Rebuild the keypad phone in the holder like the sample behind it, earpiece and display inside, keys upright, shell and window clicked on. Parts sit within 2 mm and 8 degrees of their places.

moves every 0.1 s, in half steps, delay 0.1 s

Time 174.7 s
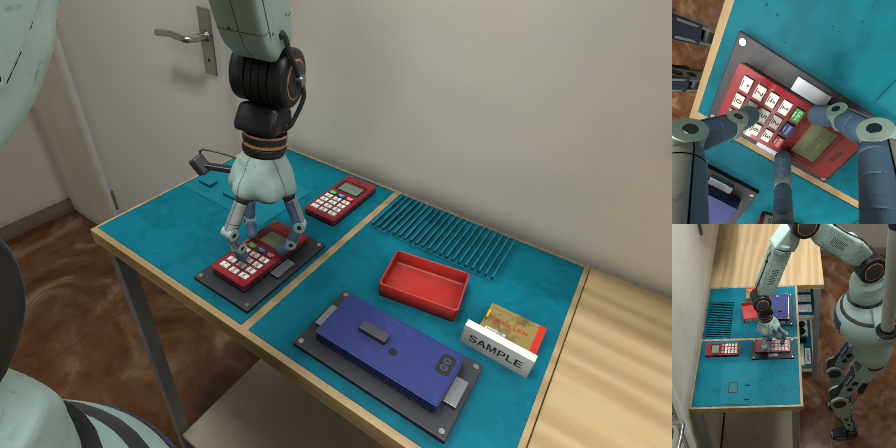C537 R476605374491599487557516581052t500465646i530515645m470515645e471468341

Rm498505503
Ri500505503m498506504
hold
R498518496498500502500m498507504
R498512496504500498500i500506503
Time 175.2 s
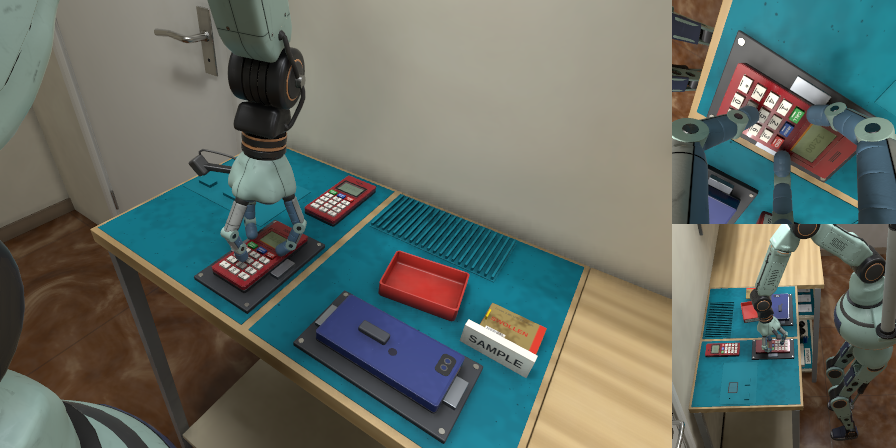C537 R476605374491599488557515581052t500465646i530515646m470515645e471468341

R496504496511500493500m497507504
R498498498511500493500i500506502m496507503
R500496500509500495500m496507502
Ri501499499
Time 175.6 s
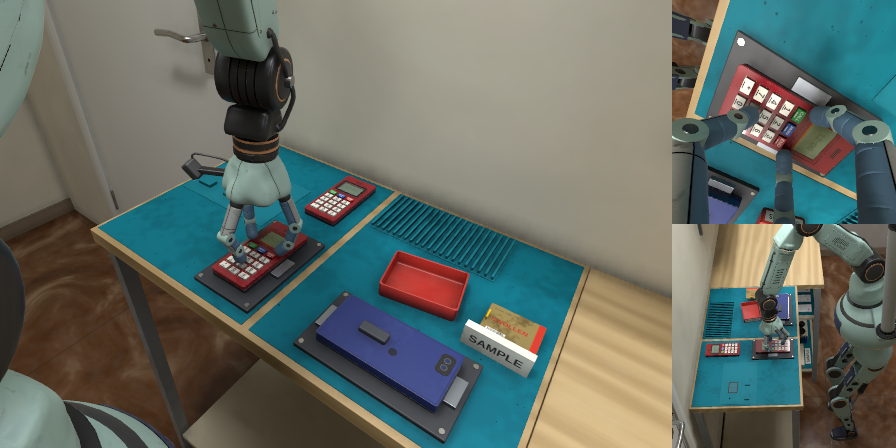C537 R476605374496600494558507581054t500465646i530520648m471517648e469466339

Ri500497498m499500499
Ri500496498m502496498
Rm502495498
Ri501499500
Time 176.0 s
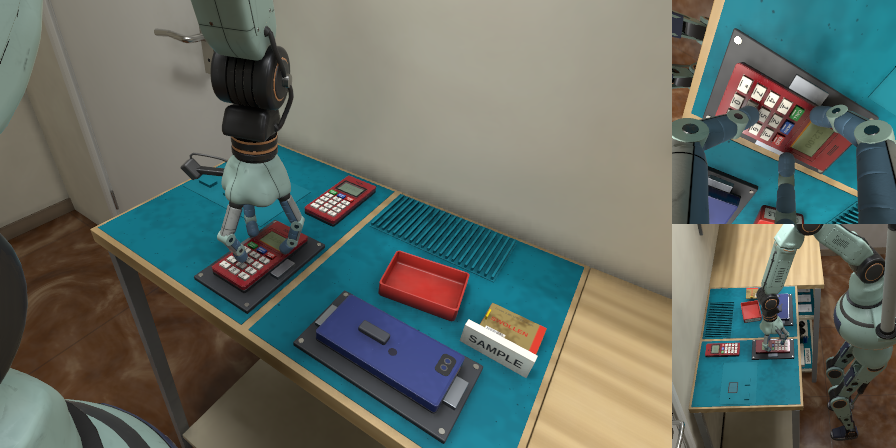C537 R476604374497600496558505581056t500465646i530519647m468521648e469465338

Rt500493503i506503502m495501502
Rt500479505i519511504m482510504
Rt500464503i532519502m468518502
Rt500460498i535520498m466520498
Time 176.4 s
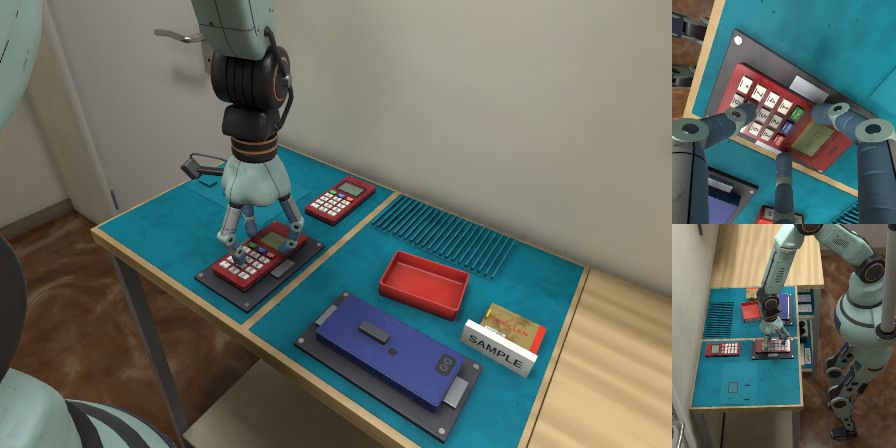C537 R476604374497600496558505581068t500458649i536521649m464521649e469465338

Rm475514496
Rt500485496m487507496
hold
hold
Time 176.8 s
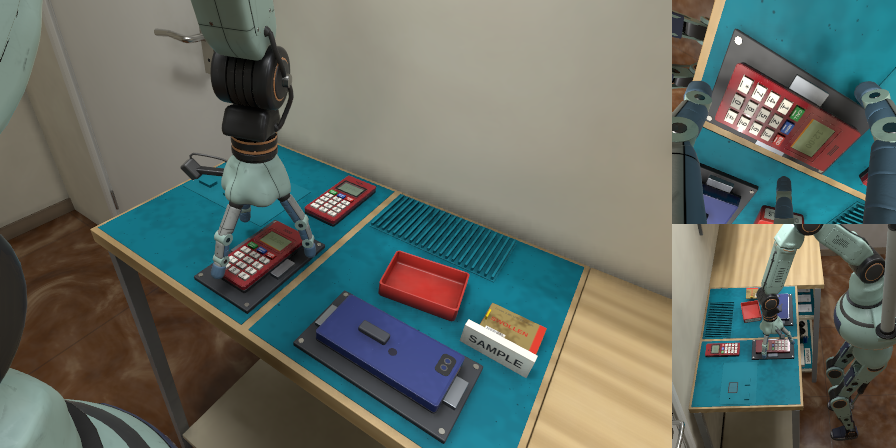C537 R476604374497600496558505581142t500419647i569540647m431540648e469465338

R500490500t500501500
R500482500t500507500i496497500m505497500
R500478504t500513500i490494500m510494500
R497478510500502500500m510495500
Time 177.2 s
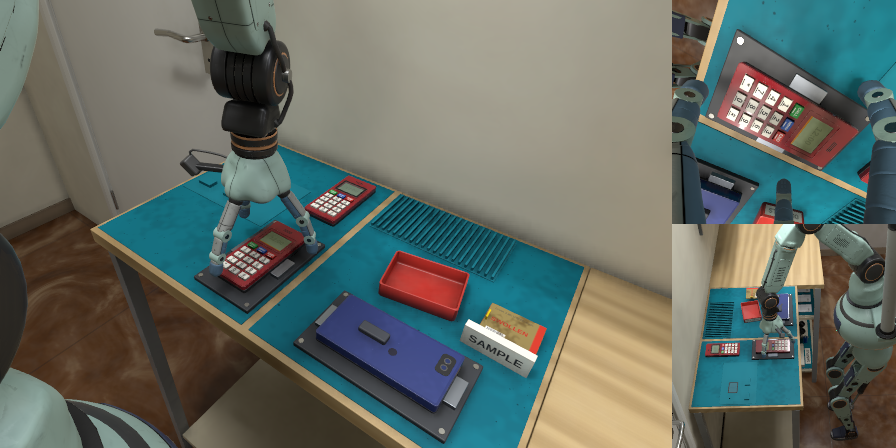C537 R476602374497600496558505581142t500419647i570540647m430540647e469464337

R494486520500504498500t500509499i491495499m509495499
R493496529500506498500t500506499i491495499m509495499
R493500535500508500500t500506500i491495500m510495500
R490502537500508500500t500506500i490495500m510494500
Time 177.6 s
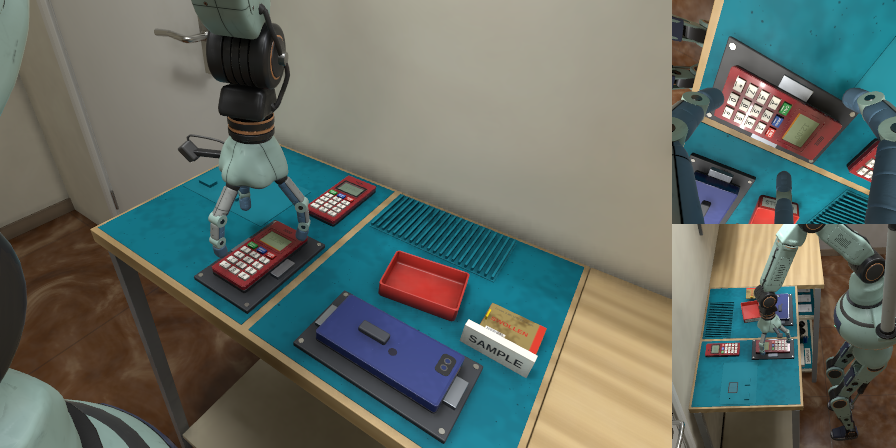C537 R475599378498600496560504580117t500433646i557533647m443533647e467463337

R490500539500508500500t500507500i490494500m511494500
R490500539502508500500t500508500i490494500m510494500
R490500539502508498500t500508500i490494500m510494500
R490500539500508498500t500508500i490494496m510494495
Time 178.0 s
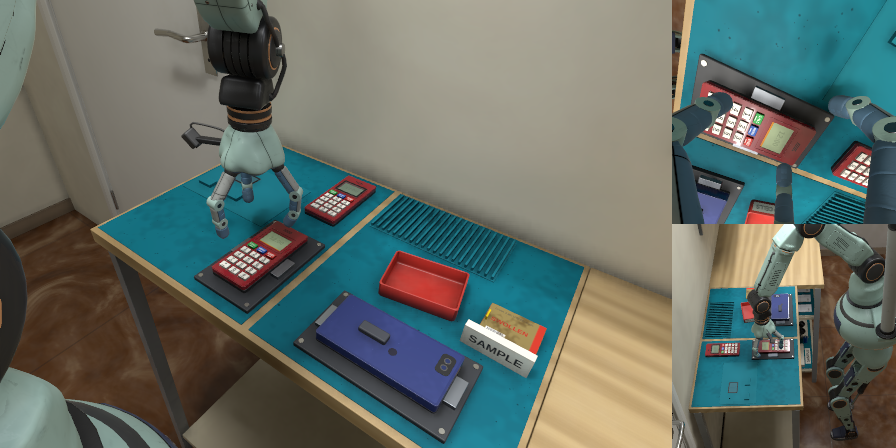C537 R473599387498600496565504576094t500441646i546526647m455526646e466466340

R490502539500508500500t500508500i490494492m510494492
R490502539502508500500t500508500i490494489m512493487
R490500539502510500500t500511497i495498494m505497494
R490500537502510500500t500512493i496498494m504498494
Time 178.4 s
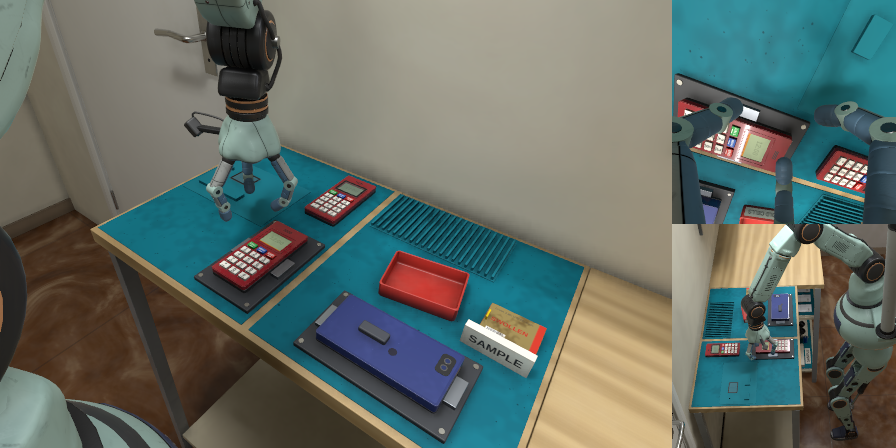C537 R471599395498600497570503572067t500450646i533519640m468518639e464469344

R490500539502508498500t500512490i497498495m501499497
R490500539500508498500t500510490i499499498m500500499
R490500539500508500500t500511496i491495496m509495495
R490502539502508500500t500498502i499500499m500500499
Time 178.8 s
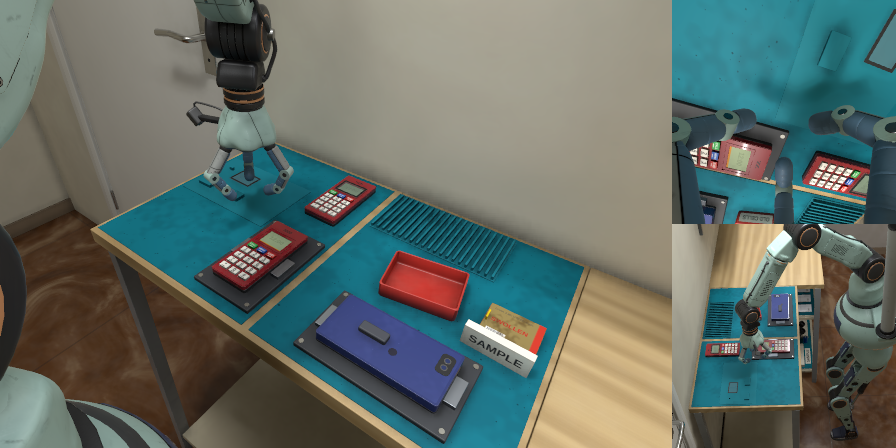C537 R469599404499600498575502566051t500465637i528516633m472516633e463473348

R490500539502508500500t500499500i500500499
R490500539500508500500t500498497
R490500539500508498500m498501501
R490502539502508498500
